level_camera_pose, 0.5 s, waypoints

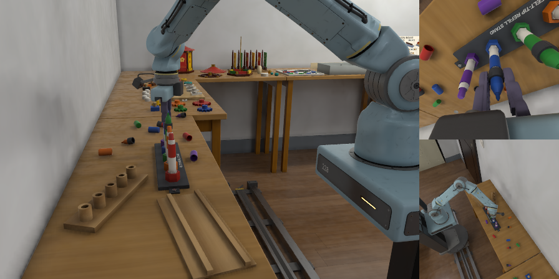R -118 242 980, -1 100 0, -17 0 -99, 20. Base. Camera 361, 0 30 95, 100 0 0
R471561495499600500483500401020 B500500500

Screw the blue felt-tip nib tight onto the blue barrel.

R473561493500600500408500462000
